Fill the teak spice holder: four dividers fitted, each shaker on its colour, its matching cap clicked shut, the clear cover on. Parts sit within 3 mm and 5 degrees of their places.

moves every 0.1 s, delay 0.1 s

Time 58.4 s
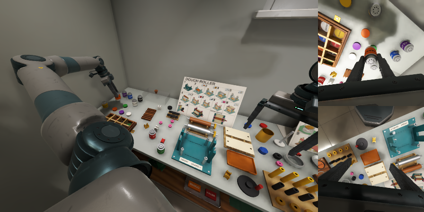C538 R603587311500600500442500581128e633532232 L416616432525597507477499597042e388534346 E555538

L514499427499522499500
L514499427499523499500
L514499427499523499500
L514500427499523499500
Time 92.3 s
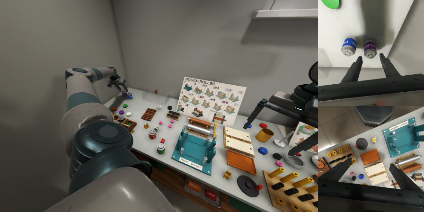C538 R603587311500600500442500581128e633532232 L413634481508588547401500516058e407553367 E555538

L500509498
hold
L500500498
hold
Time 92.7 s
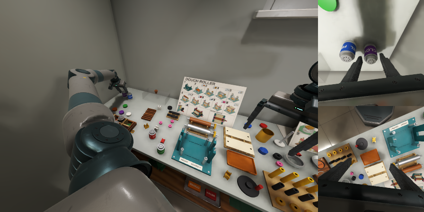C538 R603587311500600500442500581128e633532232 L413638481508588547401500516058e408554367 E555538

hold
hold
L500498499500500500460
L500498499500500500460
L500498498500500500460
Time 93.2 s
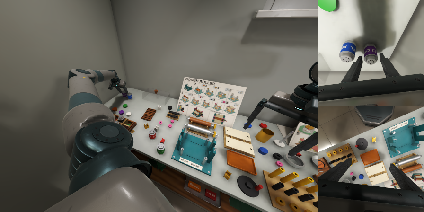C538 R603587311500600500442500581128e633532232 L413639481508588547401500516044e408554367 E555538

L500498498500500500490
L501491498500500500490
L500478498500500500490
L501463497500503500500
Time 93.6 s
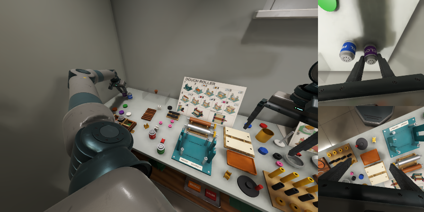C538 R603587311500600500442500581128e633532232 L413638481508588546401500517042e408554367 E555538

L501450495500509500500
L505447485500515500500
L509451470500520499500e472487476
L512462455500522499500
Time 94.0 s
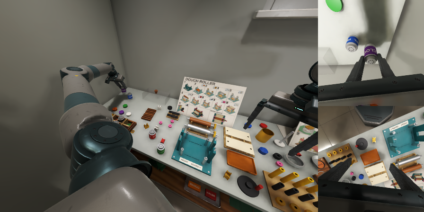C538 R603587311500600500442500581128e633532232 L414623479512588545404500527042e404551364 E555538

L514475443500524499500
L516487436500524499500
L516494433500525499500
L517498432499525499500
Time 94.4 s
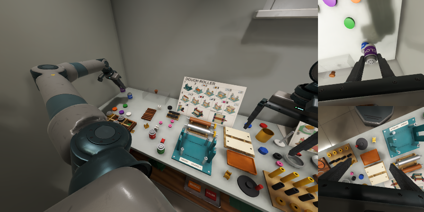C538 R603586311500600500442500581128e633532232 L419615462523588541414499551042e391544352 E555538

L517499432499525499500
L517500432499524500500
L517500431499524500500
L516500431499525500500
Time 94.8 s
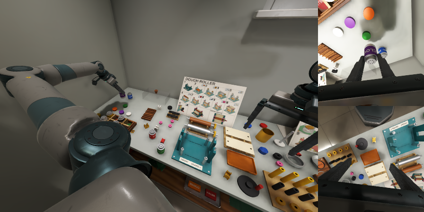C538 R603587311500600500442500581128e633532232 L424615440533588533431499572042e381541338 E555538

L516499431499525499500
L516499431499525499500
L516499431499524499500
L516499431499524499500
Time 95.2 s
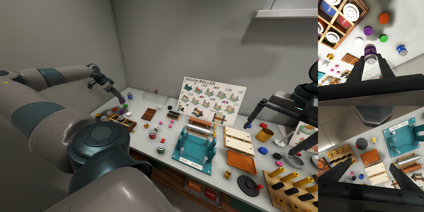C538 R603587311500600500442500581128e633532232 L429615419541588523453499588042e374541325 E555538

L515500431499525499500
L515500431499525500500
L515500430499525500500
L515500431499524500500
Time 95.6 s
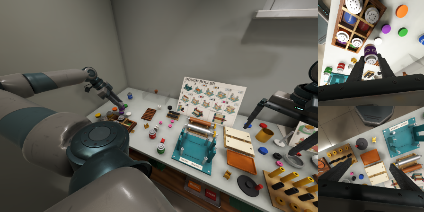C538 R603587312500600500442500581128e633532233 L434615397545588511478499598042e369541314 E555538

L515501431499524499500
L513506437499523499500
L511513446499521499500
L508519460499517500500
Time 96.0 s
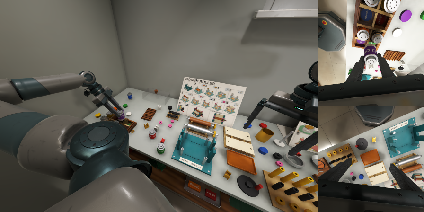C538 R603587312500600500442500581128e633532233 L439616376547588498505499600042e367542305 E555538

L504522476e499513500
L502519489e499512502
Le500508503
L500504498500501500500
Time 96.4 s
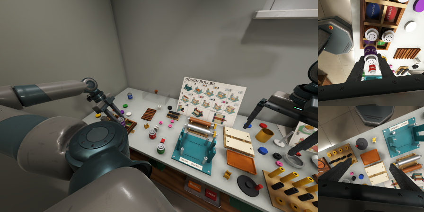C538 R603587312500600500442500581128e633532233 L441623369546588492516500599042e366545303 E555538

hold
hold
hold
L500501498500499499500
L500503498
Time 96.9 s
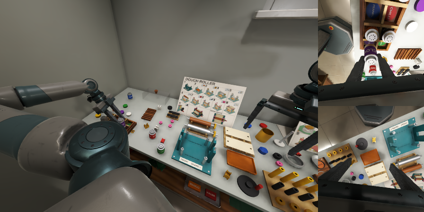C538 R603587312500600500442500581128e633532233 L441624369546588492517500599042e366546303 E555538

L499507498
L499510498
L499515498
L500520498501500500500
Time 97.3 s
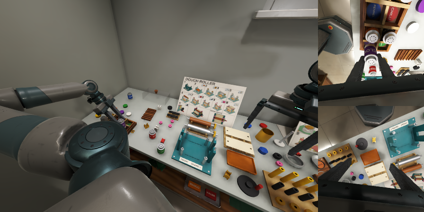C538 R603587312500600500442500581128e633532233 L440626368547588492516500599042e366547303 E555538

L500521499
L500521499
L500517499
L500512498
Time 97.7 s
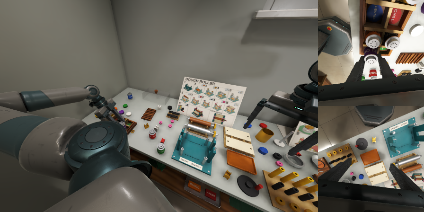C538 R603587312500600500442500581128e633532233 L440633368547588492516500599042e366549304 E555538

hold
L499502499
hold
hold
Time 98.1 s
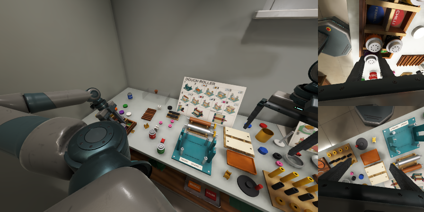C538 R603587312500600500442500581128e632532233 L441636368547588493516500599042e366550305 E555538

hold
L499501499500500500515
hold
L500500499
hold
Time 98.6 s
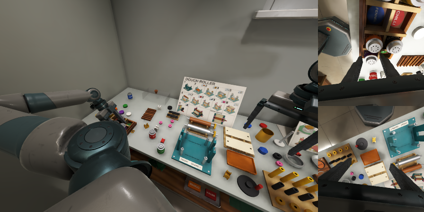C538 R603587312500600500442500581128e633532233 L440637368547588492516500599057e366550305 E555538

L500491498
L500479498
L499468506500497500500
L499462519500492500500
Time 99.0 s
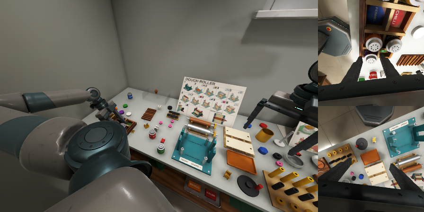C538 R603587312500600500442500581128e633532233 L440634368547588492516500599057e366549304 E555538

L498467535500486500500
L496477549500481500500
L495488559500478500500
L495495563500477500500e509502531
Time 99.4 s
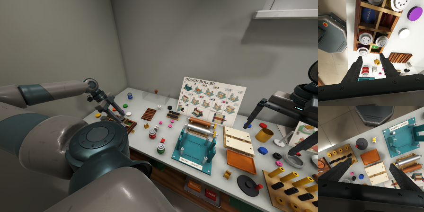C538 R603587312500600500442500581128e632532233 L440624378547588498503500600057e367545307 E555538

L494499565501476500500e511504534
L494500565501476500500e512503534
L493501565501476500500e514498535
L493501565501476500500e516498537
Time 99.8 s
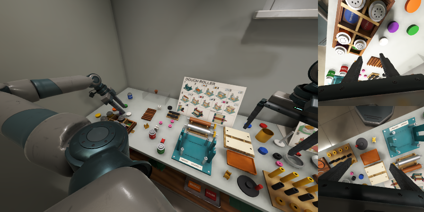C538 R603587312500600500442500581128e633532233 L438624399546588510477501597057e370546317 E555538

L493501565501476500500e517500537
L493501565501476501500
L493501565501476501500
L493502565501476501500
